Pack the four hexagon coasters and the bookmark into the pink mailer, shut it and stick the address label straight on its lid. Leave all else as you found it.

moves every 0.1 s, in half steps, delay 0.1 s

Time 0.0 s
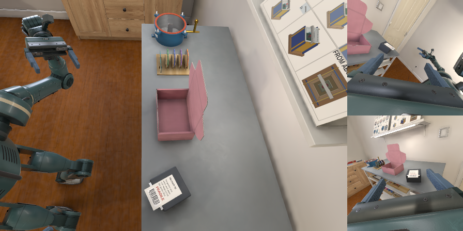C562 R446642229575507566566490425110e354659142 L417629354558507419426463444110e379701398

hold
R500494500e500494500 L500494500
R500480500e500480500 L500480500e500480500
R500464500e500466500 L500464500e500464500
R500456500e502458499 L500456500e500456500
R500456500e500454500 L500456500e500456500
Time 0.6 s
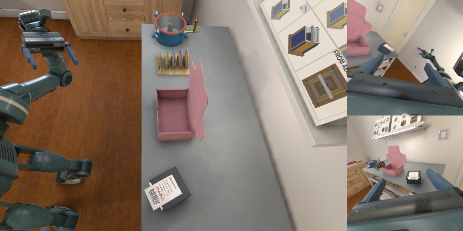C562 R446636229575507566566490425110e354656142 L417624354558507419426463444110e379697398

R500462500e498456501 L500464500e499464498
R500476500e498470501 L500478500e499478498
hold
hold
hold
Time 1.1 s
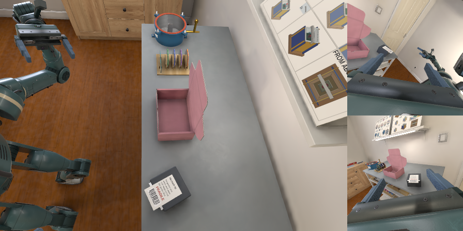C562 R446630229575507566566490425110e354647142 L417617354558507419426463444110e379689397

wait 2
B501501500
B503504501
B505509503
B508514505
B511519506
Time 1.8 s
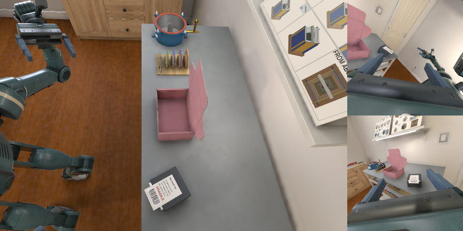C562 R448630232575507566566490426110e357647146 L418617357558507419426463443110e380689401

B514523507
B516527508
B518530509
B520533510
B521534511
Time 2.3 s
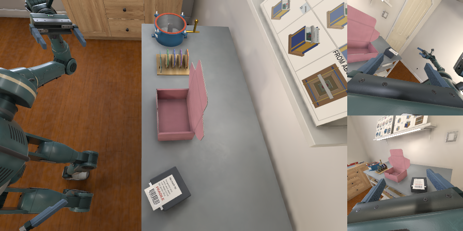C562 R457630247573507568568490428110e368647157 L424617370561507421428463442110e384689413

B522536511
B523537512
B523538512
B522538512
B522537511
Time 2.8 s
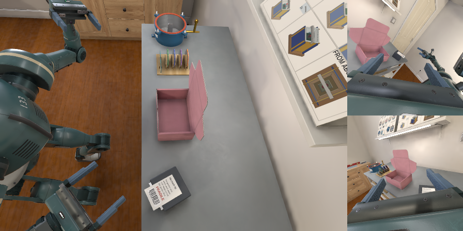C562 R473630273570507571572490431110e390647181 L434617395564507424431463438110e393689438

B521535511
B520533510
B518530509
B517527508
B514523508
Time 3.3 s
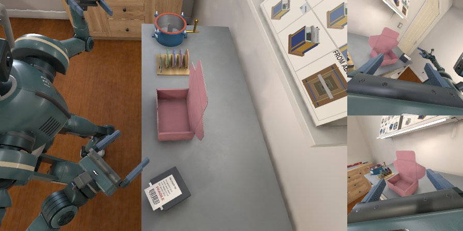C562 R484630293567507574574490433110e402647197 L440617414567507426433463436110e397689453

B512519506
B509515505
B506511503
B503506502
hold
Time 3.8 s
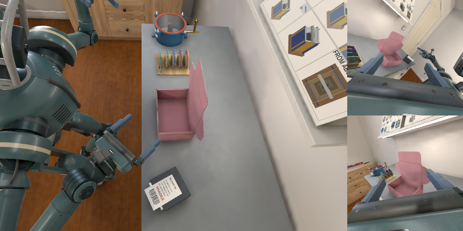C562 R490630306566507575575490435110e410647207 L444617426568507427434463434110e400689463

L499498498
hold
hold
hold
R517512495489492506460 L538518513506492505500
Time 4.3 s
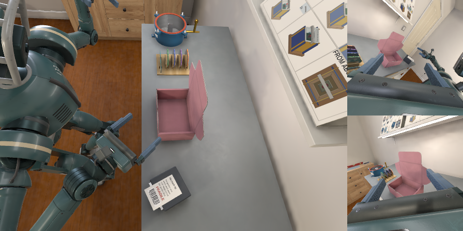C562 R490630306566507575575490435110e411647208 L444617426569507427434463434110e400689464

R532522490480484509460 L574534529511484507500
R540528487476478510460 L596544537513480508500
R540528487472478511460 L599548540516478510500
R540528487472476511460 L597554536518474509500
R540530487473476513460 L596562533518472511500
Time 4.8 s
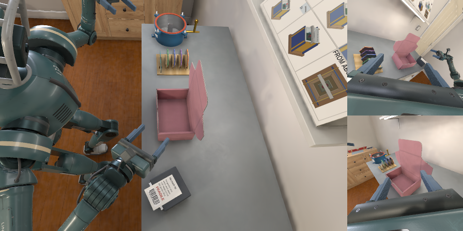C562 R500637303549530582587485453071e426656212 L468628435579521443450468419110e398688465

R539532485471478513460 L588568525521470512500
R539530484470478512500 L579574517521468512500
R541530483470476512500 L563580505521468512500
R540530481471476513500 L549582497521468512500
R538530482471478513500 L538584488521468512500
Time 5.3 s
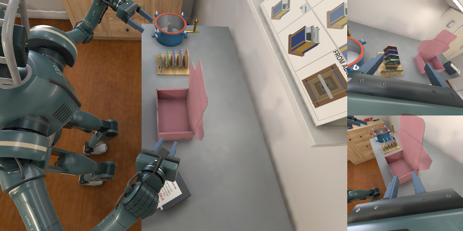C562 R510644299528553580596486476031e442658220 L486646438588537468475479406110e394687466

R540528481472478511500 L530584482521468512500
R540528479472478511500 L528588481521468512500
R540528479470478512500 L528592481521470512500
R540528479470478512500 L531596486518476509500
R540526479472478511500 L536598493512486505500
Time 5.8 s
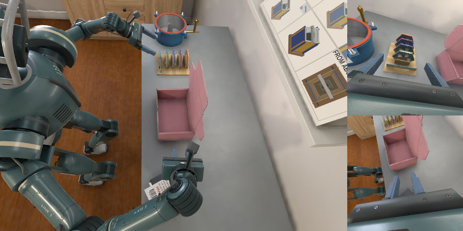C562 R521651293504575566600494500031e458652234 L494670432587549501503497400110e393683468

R528518483480484509500 L526574496505494503500
L510534499
hold
L500498500
hold
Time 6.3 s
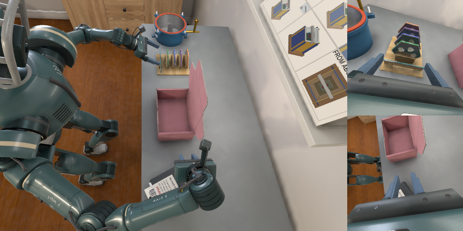C562 R525654291495582557600500509031e465646243 L498682432586550507508500400110e395688465

hold
L521506500
L547518498500502500500
L558526497
L550526499
